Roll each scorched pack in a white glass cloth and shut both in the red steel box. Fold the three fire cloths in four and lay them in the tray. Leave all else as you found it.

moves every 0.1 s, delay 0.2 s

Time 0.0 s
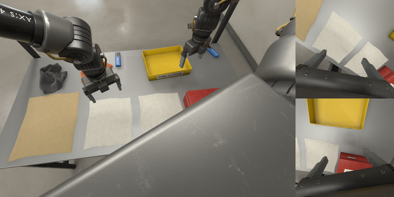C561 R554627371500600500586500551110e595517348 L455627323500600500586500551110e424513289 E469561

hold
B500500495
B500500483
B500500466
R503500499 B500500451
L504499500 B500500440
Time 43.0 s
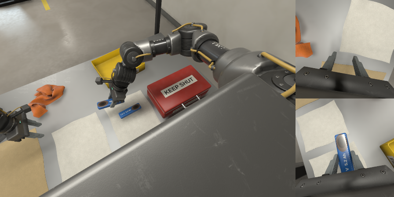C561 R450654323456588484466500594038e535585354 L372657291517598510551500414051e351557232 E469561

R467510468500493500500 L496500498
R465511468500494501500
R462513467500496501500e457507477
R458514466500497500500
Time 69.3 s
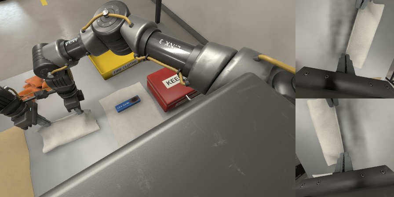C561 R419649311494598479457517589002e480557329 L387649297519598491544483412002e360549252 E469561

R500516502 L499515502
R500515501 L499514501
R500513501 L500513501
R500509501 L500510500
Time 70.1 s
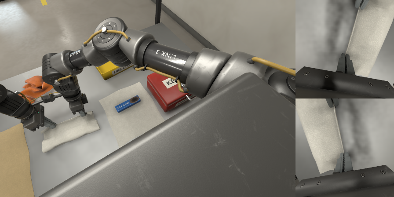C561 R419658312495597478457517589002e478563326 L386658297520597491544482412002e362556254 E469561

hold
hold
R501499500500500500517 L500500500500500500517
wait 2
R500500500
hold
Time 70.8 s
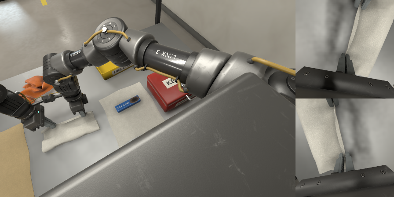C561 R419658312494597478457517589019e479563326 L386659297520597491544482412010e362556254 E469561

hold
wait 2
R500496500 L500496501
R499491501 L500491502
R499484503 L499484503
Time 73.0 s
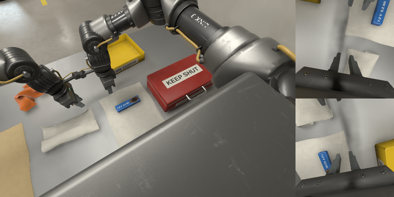C561 R454645342494600496449500586025e513547355 L423645324517598509551499414026e379552274 E469561

R529510516 L529509518
R527512515 L529512517
R525514514 L527513516
R523515513 L525515515
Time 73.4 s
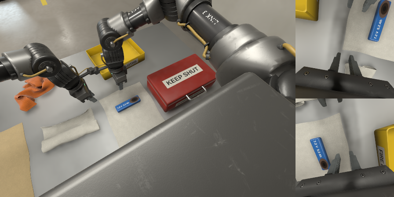C561 R464648348494600496449500586028e521548358 L434648330517598509551499414026e387554280 E469561

R520515511 L522515513
R515512508 L517512510
R509508505 L511508506
R504504502 L505504503
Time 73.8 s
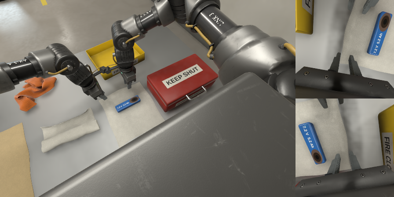C561 R474654353494600496449500586028e530553361 L445654337517598509551499414026e400560286 E469561

Re499497500
L500500500
R500499500
hold
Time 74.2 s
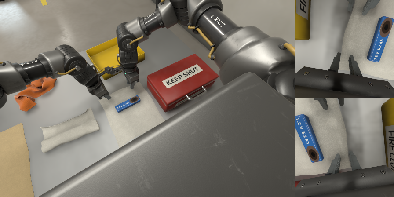C561 R476656354494600496449500586028e531553361 L447656338517598509551499414026e402561287 E469561

hold
R500502500 L500502500
R500504499499500499500 L500504500499500500500
R501507498498500499500 L500507500498500499500
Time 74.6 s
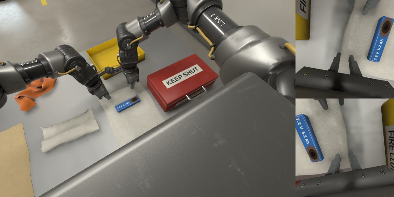C561 R476656355494600496449500586028e531552361 L447656338517598510551499414026e401561287 E469561

R501509498498500498500 L500508500497500499500
R501509499 L499508500498500499500
R500507500 L500506500
R500504500 L500504500
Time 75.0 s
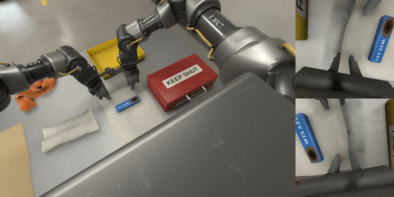C561 R476659354496600494449503586028e529555360 L447659338518598507551497414026e404564288 E469561

R500502500500500500497
hold
hold
hold
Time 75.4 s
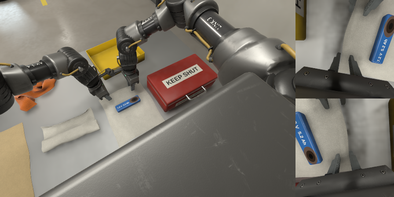C561 R476660354496600494449503586027e529555361 L446660339518598507551497414026e404564288 E469561

hold
R500503499500500500497 L501503499500500500497
R501503499500500500495 L501503498500500500494
R501502498 L501502497
R501503499500500501497 L501503498500500500497
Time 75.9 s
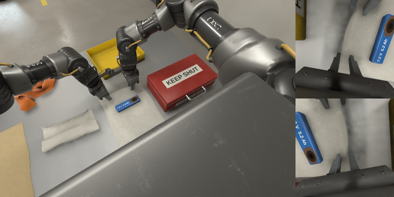C561 R476660354496600494449503586021e529555361 L447660339518598507551497414020e403564288 E469561

R502503498 L501503498
R502503498500500500496 L501503498500500500496
L501503498
R501503499500500500493 L501503498499500500493e500498499
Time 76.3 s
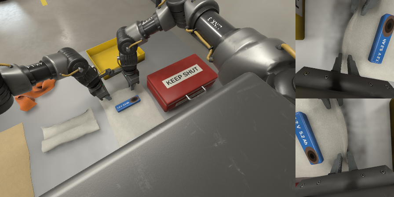C561 R477660353496600494449503586014e530556361 L447660338518598507551497414013e403564288 E469561

R502503497500500500493 L502503496499500500493e500498500
R503503497 L502503496
R503503497 L501503496500500500500
L500503498
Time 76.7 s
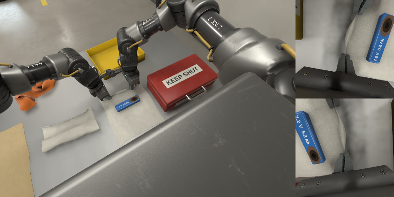C561 R477660353496600494449503586004e530555361 L448659337518598507551496414003e403563288 E469561

hold
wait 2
R500501499 L500501499
R501499499 L500499499500500500500
R501495499500500501500 L500496499501500500500
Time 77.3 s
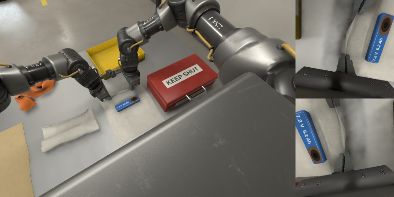C561 R478660352496600494449503586004e530555361 L448659336518598507551497414003e402563288 E469561

R501491499501500501495 L500491499501500501495
R501488498502500501500 L501488498502500501500
R502488497502500501500 L502488497502500501500
R502488497502500502500 L502488496503500502500
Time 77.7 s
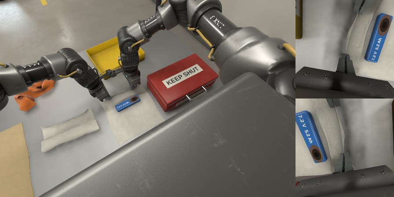C561 R478657351495600495449502586002e532553361 L448657336518598508551498414002e401561287 E469561

R502488497503500502500 L502488496503500502500
R503488495504500502500 L503487495504500503500
R504488493505500503500 L503488494504500503500
R504489493505500503500 L504488492505500503500
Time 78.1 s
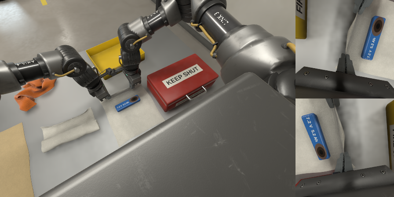C561 R479652350493600498449498586002e535550362 L449652334516598512551502414002e399558286 E469561

R504490493505500503500 L505490491505500503500
R505492492504500503500 L506491491504500503500
R506493491504500503500 L506493491504500502500
R506494490504500502500 L506494490504500502500
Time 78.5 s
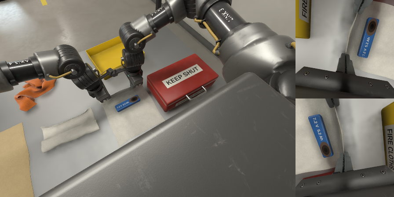C561 R480648347489599505449490585002e537548362 L451648331511598518551510415002e397555286 E469561

R506494489504500502500e499494500 L506494489504500502500
R506495489504500502500 L506494488504500503500
R507495489504500502500 L507495488504500503500e504493503
R508497488504500502500 L507496488504500503500
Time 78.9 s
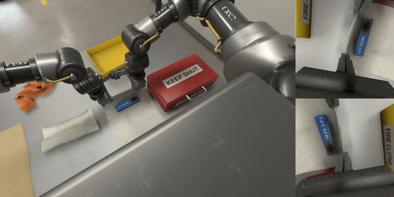C561 R482646344486599510449484585002e538547362 L453646328509597523551515415002e397554286 E469561

R507498488504500502500 L507497489504500502500
R507499489505500502500 L507499488504500503500
R506500489505500503500 L507501488504500503500
R506502488505500503500 L508502487504500503500
